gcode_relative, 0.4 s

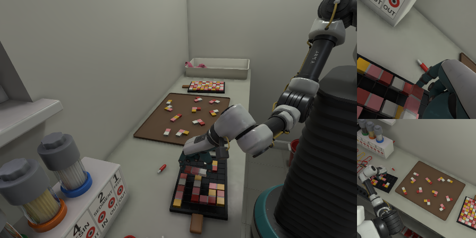R 575 -322 60, 0 -2 -100, 46 -89 2, 46, tips 15 5 124, 15 86 126, 7 45 62, -10 42 56, -22 42 51. Base. Camera 888 -28 526, -56 -63 -53, -72 69 -7

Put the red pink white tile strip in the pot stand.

G91 G1 X1.7 Y7.1 Z-1.6 A-0.1 B-0.1 C-0.8 S30.7
